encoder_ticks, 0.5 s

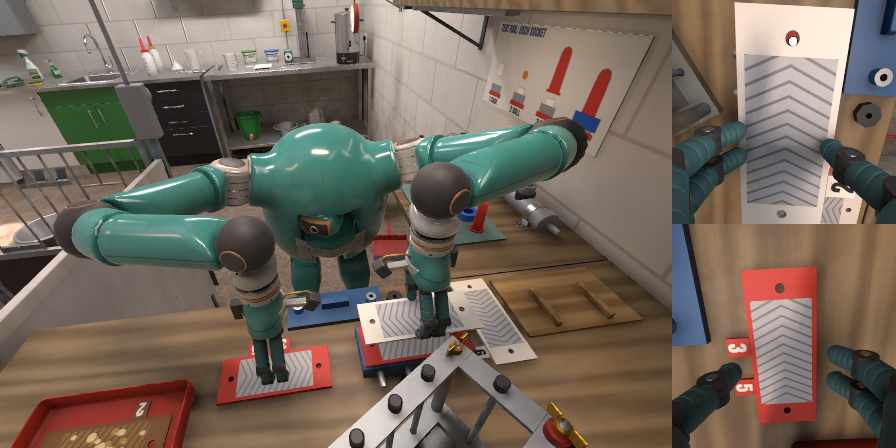R joints 124 64 -73 104 -76 95 -111, 498 -131 78, 1 0 -100, 100 -1 1, 68, tips 0 -43 146, 12 42 147, -12 42 147. L joints 137 63 -84 102 -67 92 -112, 490 116 119, 1 0 -100, -100 0 -1, 58, tips 0 37 145, 12 -38 147, -12 -38 147. Torso joints 355. Base. Camera 797 -46 552, -80 8 -60, 13 99 -5
3455,2773,1221,3229,1189,3132,790,68,0,-43,146,12,42,147,-12,42,147,3611,2769,1090,3203,1287,3095,769,58,0,37,145,12,-38,147,-12,-38,147,355,0,0,2048

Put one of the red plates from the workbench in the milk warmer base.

3391,2801,1207,3263,1140,3084,770,68,0,-43,146,12,42,147,-12,42,147,3556,2753,1079,3195,1278,3073,758,44,0,4,134,12,-12,141,-12,-12,141,355,0,0,2048
